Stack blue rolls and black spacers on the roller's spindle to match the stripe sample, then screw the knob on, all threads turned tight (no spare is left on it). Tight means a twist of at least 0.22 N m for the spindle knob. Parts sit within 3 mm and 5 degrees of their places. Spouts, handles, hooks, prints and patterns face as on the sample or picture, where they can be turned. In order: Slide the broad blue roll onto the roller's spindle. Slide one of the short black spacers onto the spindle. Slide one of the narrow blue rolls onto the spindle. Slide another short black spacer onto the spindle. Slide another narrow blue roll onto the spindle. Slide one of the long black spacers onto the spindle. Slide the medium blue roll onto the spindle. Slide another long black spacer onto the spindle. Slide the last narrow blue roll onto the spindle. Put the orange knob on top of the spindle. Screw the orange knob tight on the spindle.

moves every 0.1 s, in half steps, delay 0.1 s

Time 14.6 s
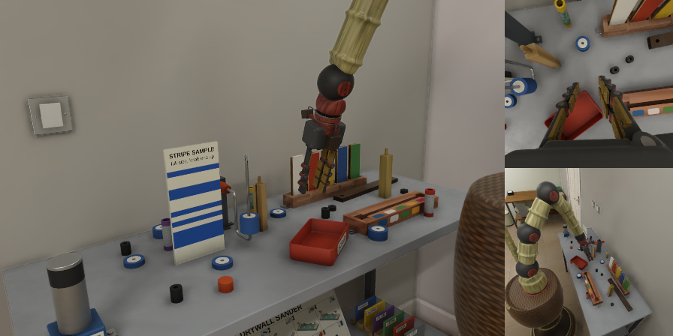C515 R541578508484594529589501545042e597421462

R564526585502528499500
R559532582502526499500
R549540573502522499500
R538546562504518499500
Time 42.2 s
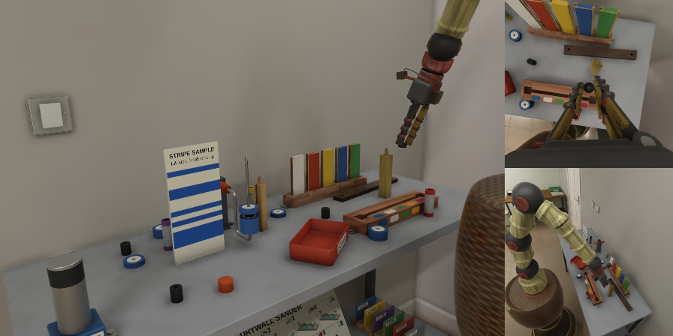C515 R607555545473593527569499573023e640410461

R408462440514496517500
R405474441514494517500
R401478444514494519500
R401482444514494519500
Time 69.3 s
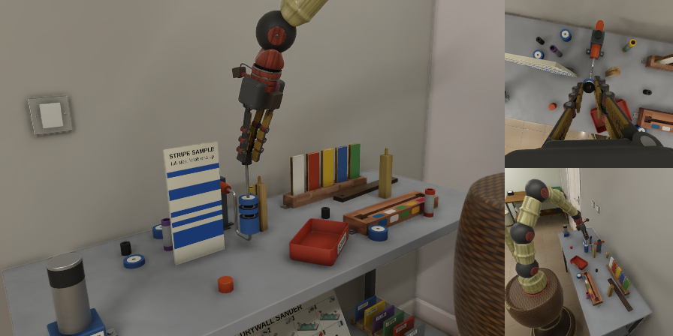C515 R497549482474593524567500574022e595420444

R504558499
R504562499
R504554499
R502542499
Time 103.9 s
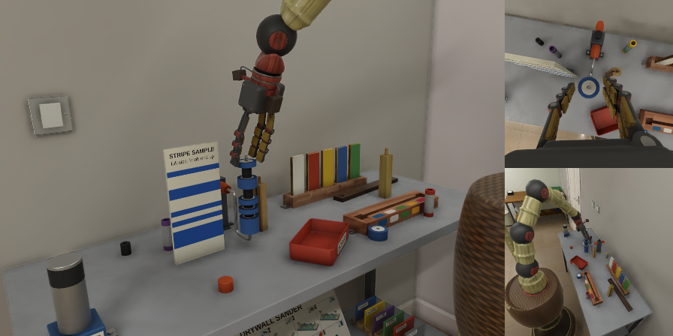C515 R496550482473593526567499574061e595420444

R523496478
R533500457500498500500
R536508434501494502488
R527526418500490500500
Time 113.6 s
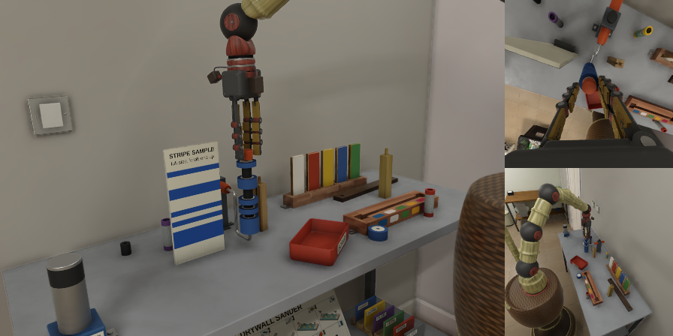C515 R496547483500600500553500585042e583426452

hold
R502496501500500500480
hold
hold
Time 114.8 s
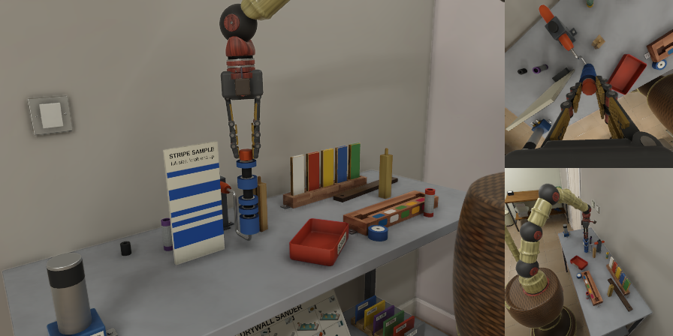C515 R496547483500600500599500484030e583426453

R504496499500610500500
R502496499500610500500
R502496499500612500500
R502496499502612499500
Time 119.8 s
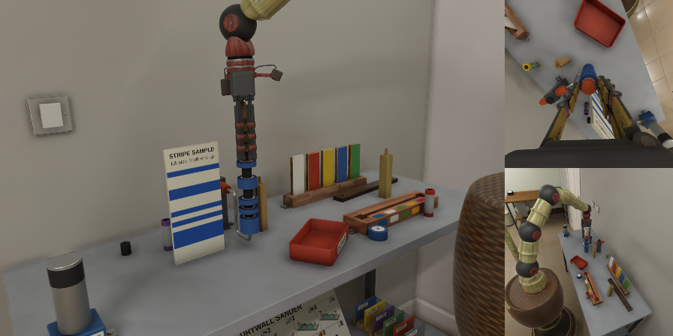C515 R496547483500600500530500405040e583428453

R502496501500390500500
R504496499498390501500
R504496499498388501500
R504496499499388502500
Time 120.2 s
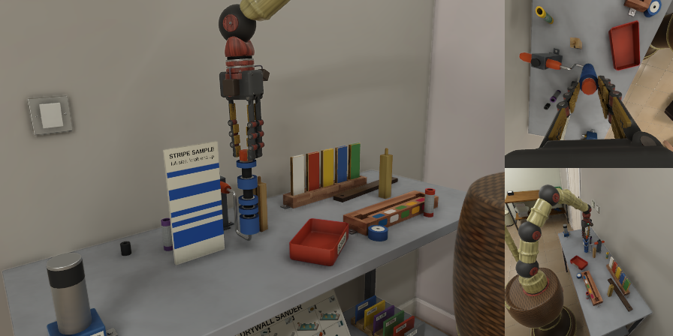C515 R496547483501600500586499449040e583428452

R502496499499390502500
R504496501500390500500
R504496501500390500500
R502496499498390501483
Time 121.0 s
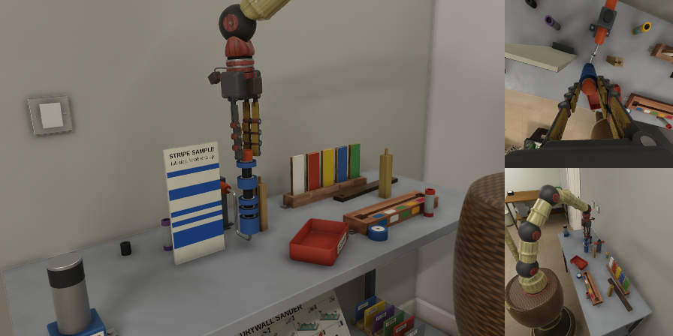C515 R496547483500600500554500584031e583428452

hold
hold
hold
R504496501500546500500
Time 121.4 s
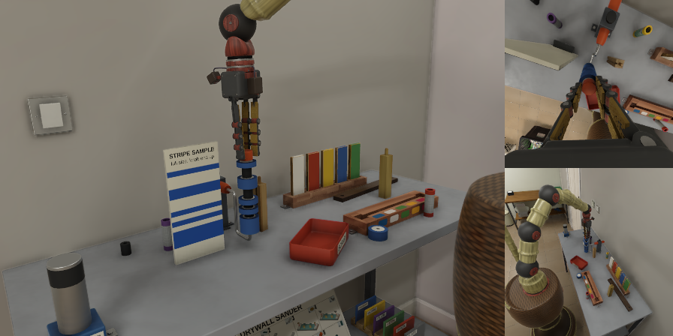C515 R496547483500600500554500584030e583428452

R504498499500592500500
R504498499502610499500
R504498499502610499500
R504496499502610499500
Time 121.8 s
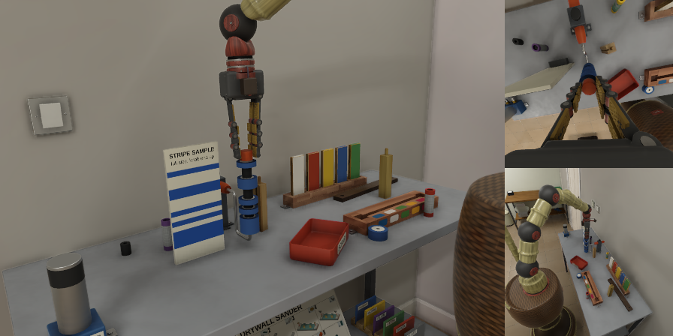C515 R496547483500600500597500525030e584428452

R504496499502610499500
R504496499502612499500
R504496499500612500500
R502498499500610500500
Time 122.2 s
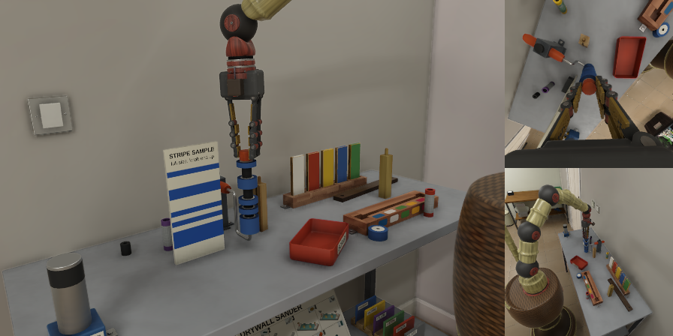C515 R496547483500600500589500454030e584428452

R502498499500610500500
R502498499500610500500
R502498499500612500500
R502498499500612500500
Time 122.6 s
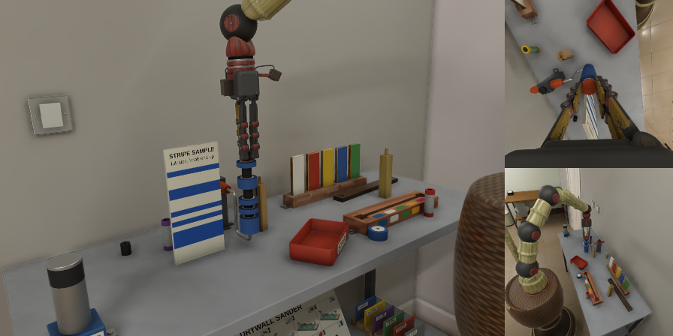C515 R496547483500600500515500401030e584428452

R502498499502610499500
R502498499502610499500
R502498499502612501500
R502498499502612501500
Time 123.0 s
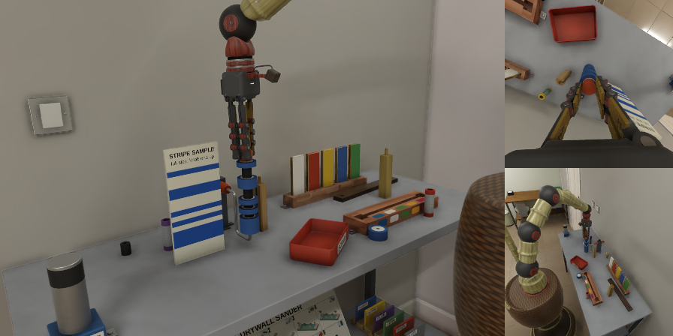C515 R496547483501600500446500416030e583428452

R502498499502610499500
R502498499502610499500
R502498499502612499500
R502498499502612501504
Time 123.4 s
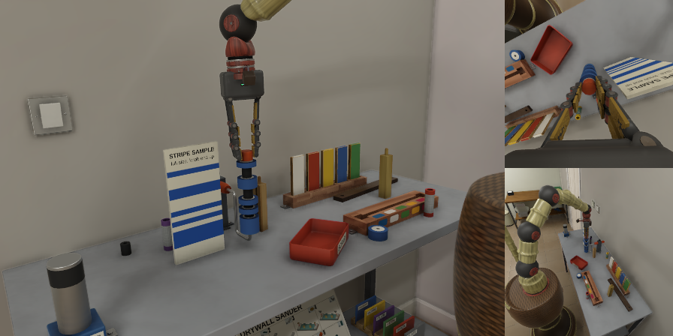C515 R496547483500600500401500484030e583428452

R502498499502610501500
R502498499502610499500
R502498499500610500500
R502498501502612501500
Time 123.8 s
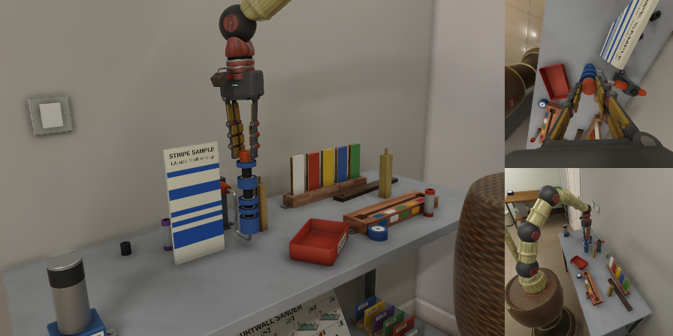C515 R496547483500600500428501570030e583428452

R502498501502612501500
R502498501502610501500
R502498501502602501500
R502498501502564499500
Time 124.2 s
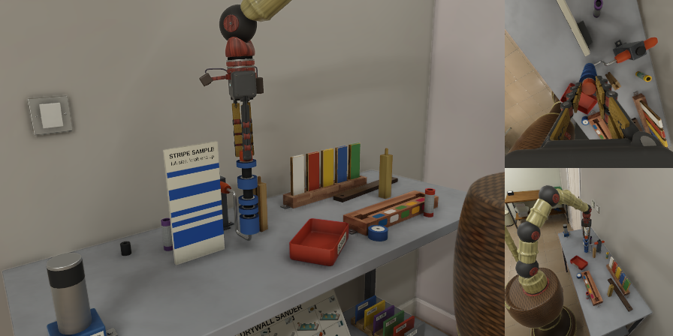C515 R496547483500600499501501600030e584428453

R502496499502524499500
hold
hold
R502496501502500501510
hold
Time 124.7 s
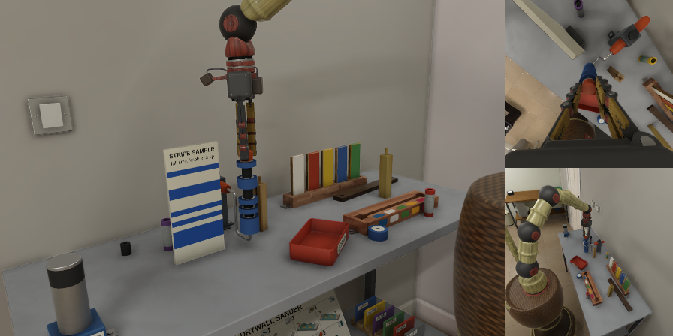C515 R496547483500600499512501599030e584428453

hold
R502496501502498499500
R504498499
hold
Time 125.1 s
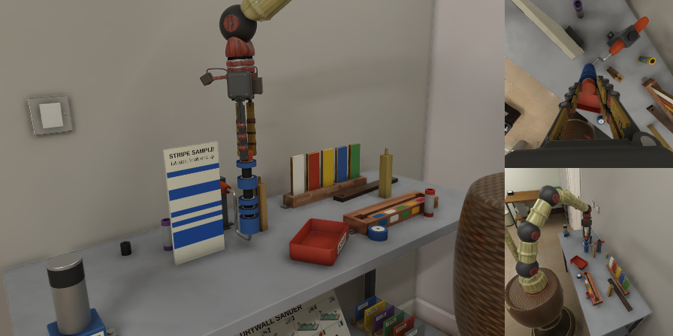C515 R495547483500600500512500599039e584428453

R506496498500492500500
R504494499500454500500
R504496501498414501500
R502496499498394501500
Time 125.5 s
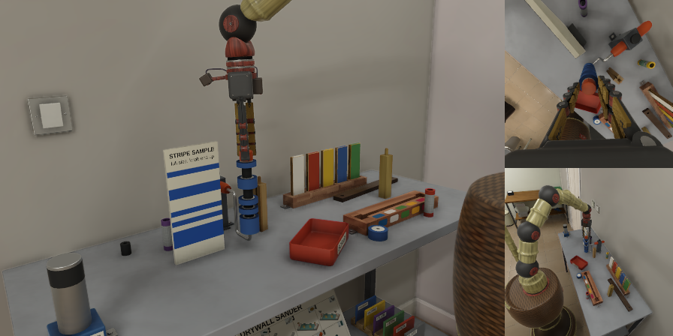C515 R496547483500600500488500599040e584428452

R502496499498390501500
R504496499498388501500
R504498501498388501500
R504496501501390502500
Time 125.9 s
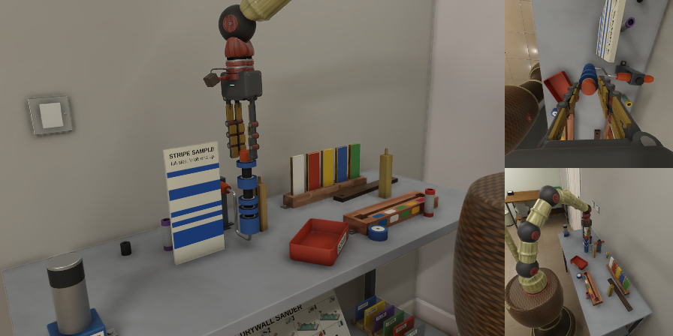C515 R496547483501600500418501558040e583428452

R504496501501390502500
R504496499498390501500
R502496499498390499500
R502496501498388501500
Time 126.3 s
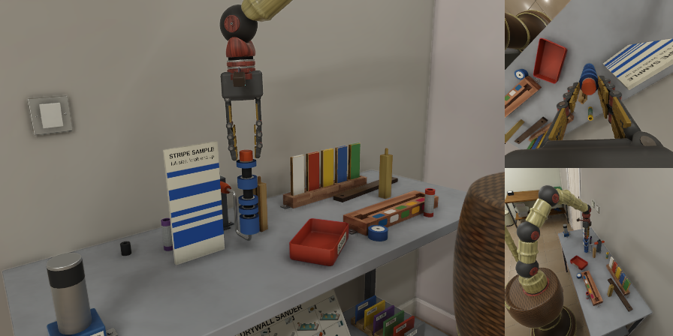C515 R496547483500600500401500489040e584428452

R502496501500388500500
R504496499500390500500
R504496499498390501500
R504496499498390501500
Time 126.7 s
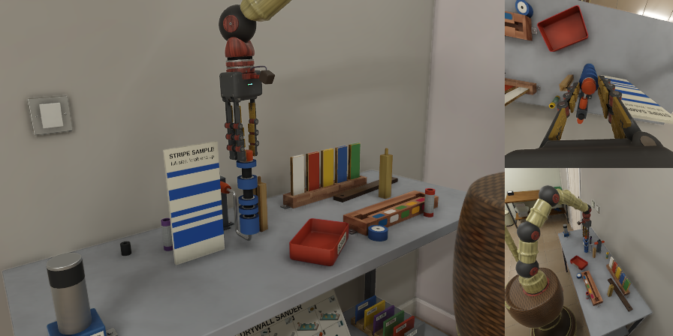C515 R495547483500600500441500419040e584428452

R504496501498390501500
R502496499500390500500
R502496499500388500500
R504496499498388501500
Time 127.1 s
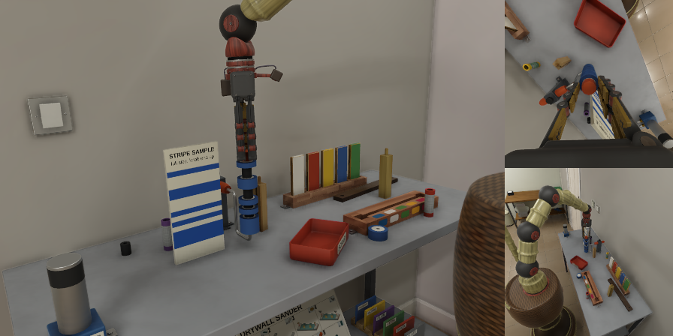C515 R496547483500600500520500402040e584428452

R504498501498390501500
R504498501498390501500
R504496499498390501500
R504496499499390502500
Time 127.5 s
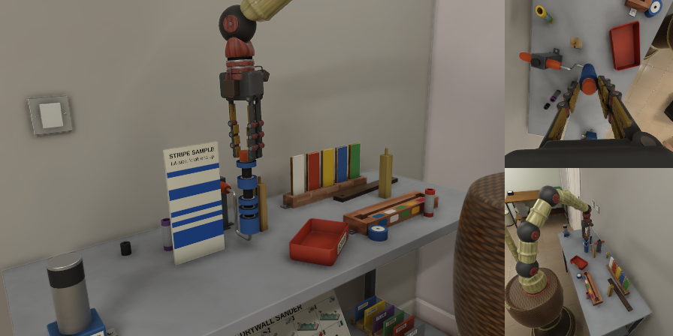C515 R496547483500600500586500449040e584429452

R504496499501390502500
R504496501500388500500
R502496499498388501483
R502496499498390501500
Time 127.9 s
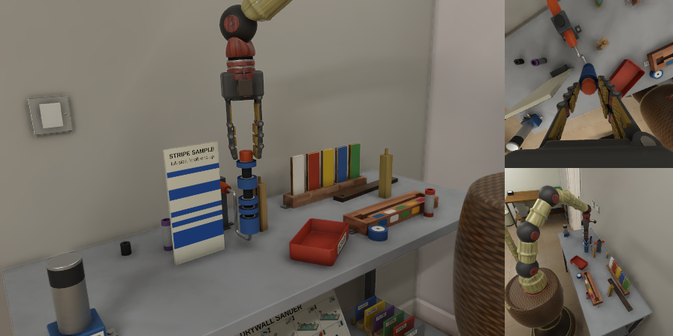C515 R496547483500600500595500530040e584428452

R504496501500398500500
R504496499500436500500
R504496499500476500500
hold
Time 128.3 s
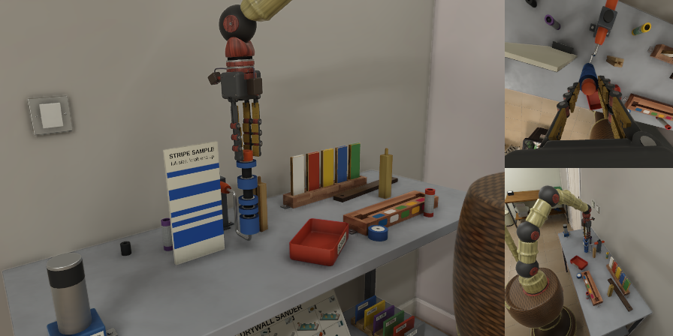C515 R496547483500600500554500584035e584429452

hold
hold
hold
R502496501500548500500
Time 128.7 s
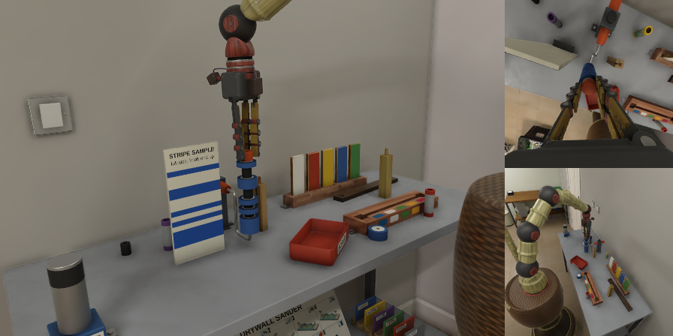C515 R496547483500600500553500585030e584429452

R502496501501594502500
R504496499502610501500
R504496499502610499500
R504496499500610500500
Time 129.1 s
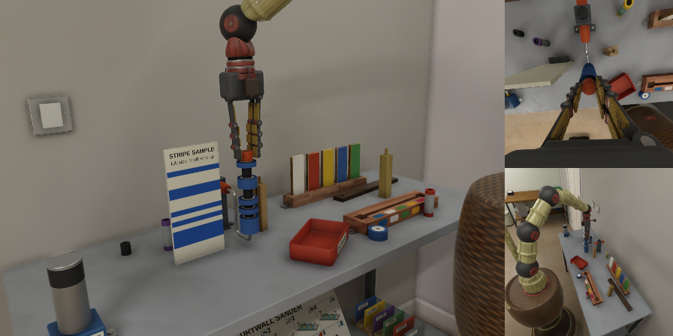C515 R496547483500600500594500535030e584429452

R504496499502610499500
R504496499502610499500
R504496499500612500500
R502496499500612500500
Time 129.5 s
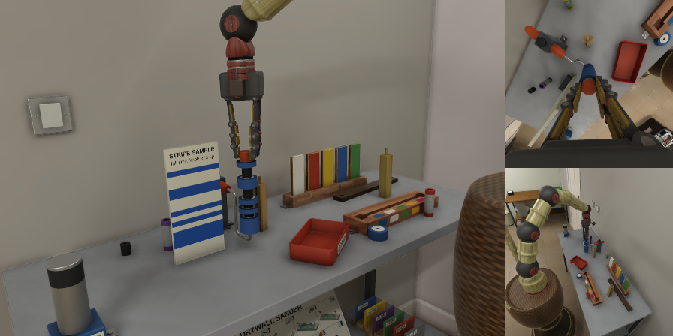C515 R496547483500600500593500464030e584428452

R502496499500610500500
R502496499500610500500
R502496499502612499500
R502496499502612499500
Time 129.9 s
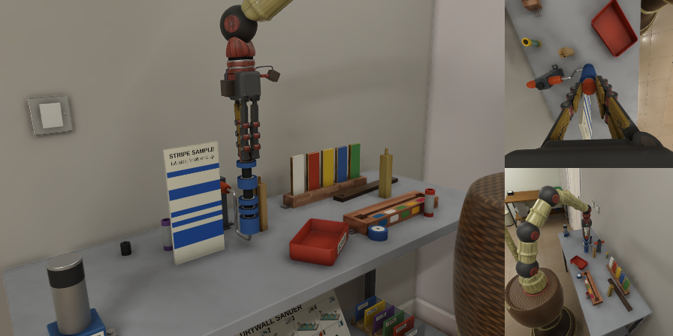C515 R496548483500600500526500403030e584429452

R502496499502610499500
R502496499500610500500
R502496499502612501504
R502496499502612501500
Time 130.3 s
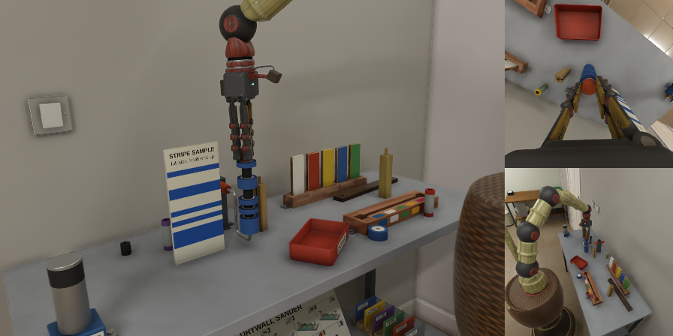C515 R496548483500600500446500416030e584429452

R502496499502610499500
R502496499500610500500
R502496499502612499500
R502496499502612499500
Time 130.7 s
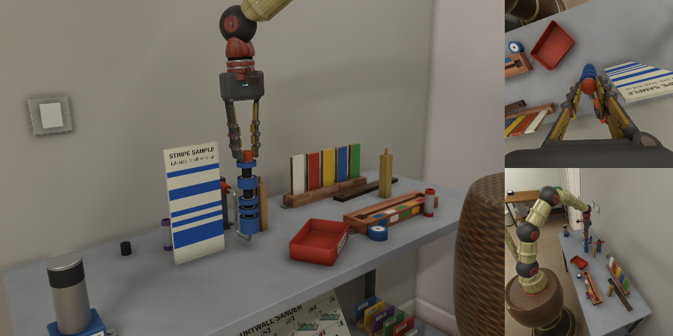C515 R496548483500600500401500484030e584429452

R502496499502610501500
R502496499502610501500
R502496499502612501500
R502496499502612501500
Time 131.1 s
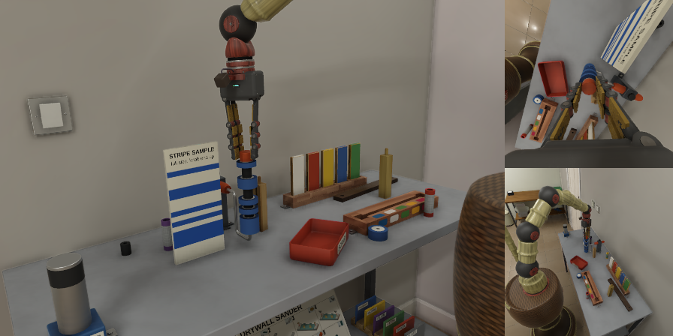C515 R496548483501600500421500562030e584429452

R502496499502610501500
R502496501502610501500
R502496501502604501500
R502496501502566501500
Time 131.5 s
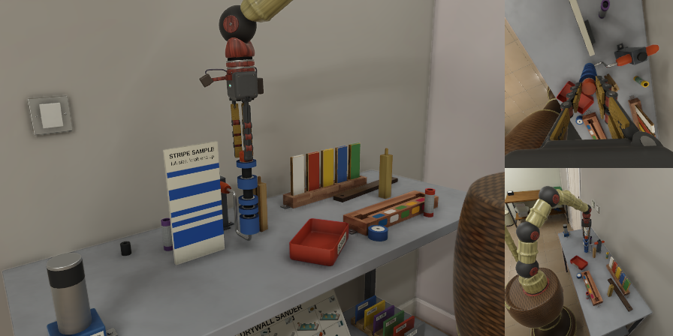C515 R496548483500600499483501598030e584429452

hold
hold
hold
R502496499502500499510
hold
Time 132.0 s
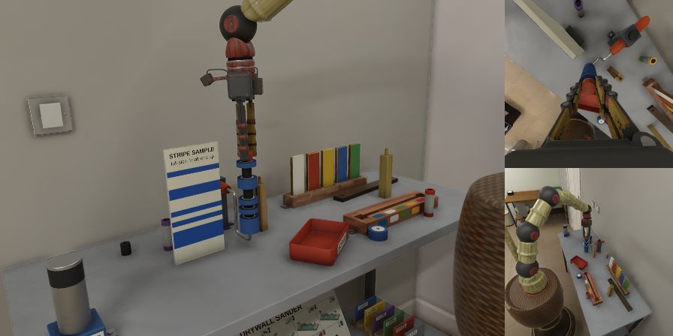C515 R496548483500600499512501599030e584429453

hold
hold
hold
hold
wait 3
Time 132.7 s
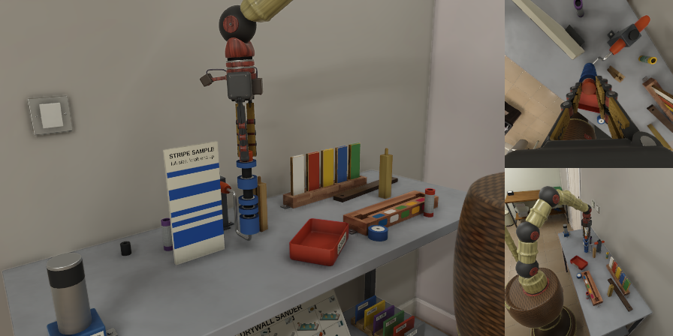C515 R495548483500600500512500599033e584429452

hold
hold
hold
R504496501500476500500
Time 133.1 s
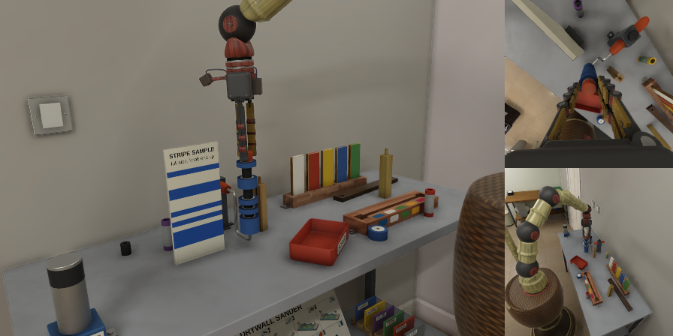C515 R495548483500600500512500599040e584429452

R504498501498430501500
R504498499498400501500
R504496499498390501500
R504496499498390501500
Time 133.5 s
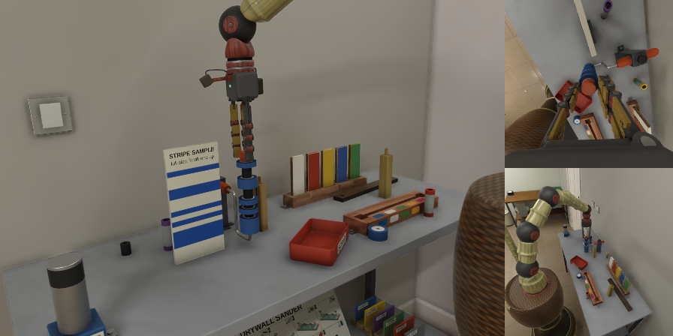C515 R495548483500600500449500586040e584429452

R504496501499390502500
R504496501499390502500
R504496501500388500500
R502498499500388500500
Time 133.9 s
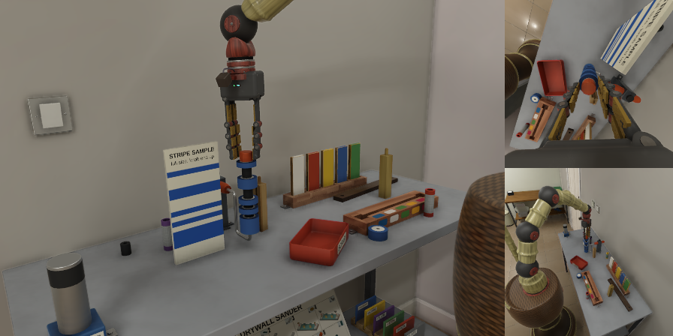C515 R496548483500600500405500531040e584429452

R502498499500390500500
R502496499498390501500
R504496499498390501500
R504496501500390500500
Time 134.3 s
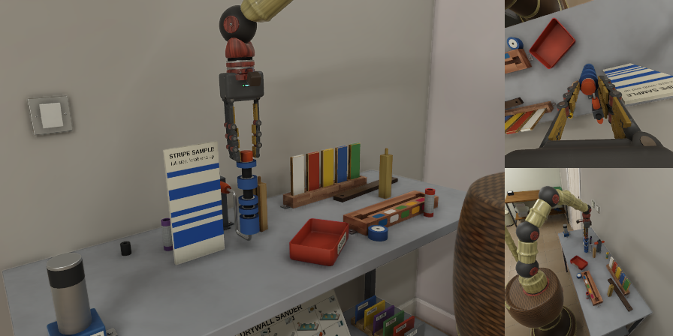C515 R495548483500600500419500441040e584429452

R504496501500390500500
R502496499498388501500
R502496499498388501500
R504496501500390500500
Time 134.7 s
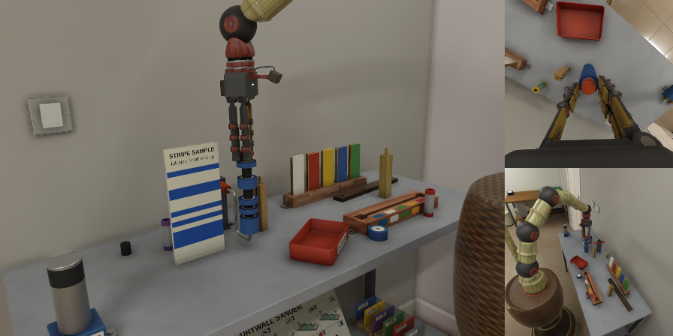C515 R495548483500600500479500402040e584429452

R504496501500390500500
R504496499498390501500
R504496499498390501500
R502496499500390500500
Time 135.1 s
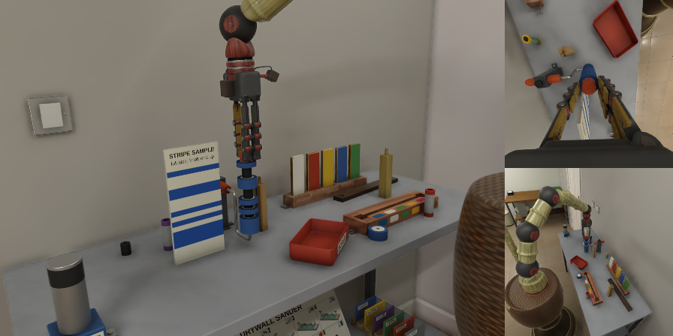C515 R496548483500600500566500425040e584429452

R502496499500388500500
R504496499498388501500
R504496501498390501500
R504496501498390501500
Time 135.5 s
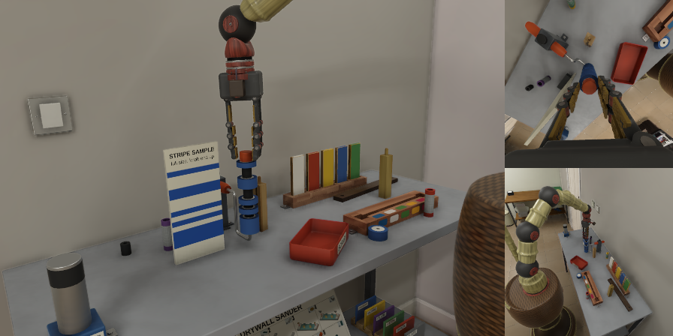C515 R495548483500600500599500488040e584429452

R504496499498390501500
R504498499498390501483
R504496499499388502500
R502496501501414502500
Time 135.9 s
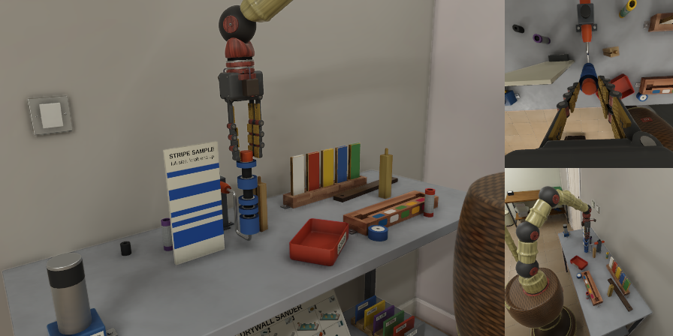C515 R496548483500600500568500573040e584429452

R502496501500458500500
hold
hold
hold
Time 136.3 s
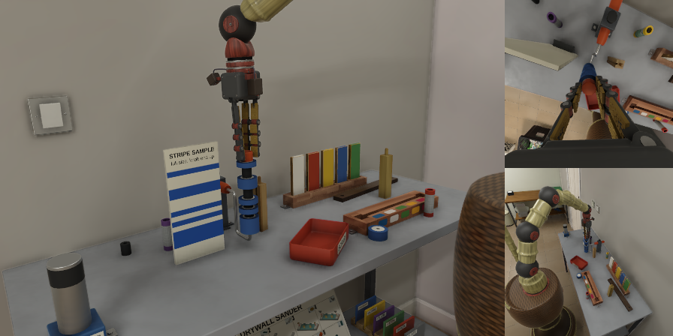C515 R496548483500600500553500585030e584429452

hold
R504496499501548502500
R504496499502594501500
R504496499502610499500
